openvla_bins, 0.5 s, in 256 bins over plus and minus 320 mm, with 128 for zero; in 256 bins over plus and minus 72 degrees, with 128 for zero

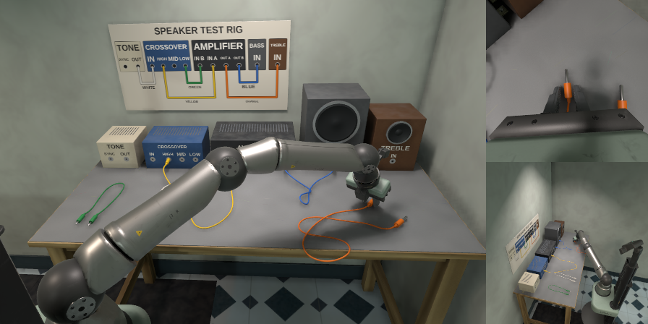R 388 118 1013, 37 57 74, 72 33 -61, 26. Base. Camera 1431, -3 -87 -49

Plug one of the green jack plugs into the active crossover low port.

118 121 119 128 122 125 60 128 128 128
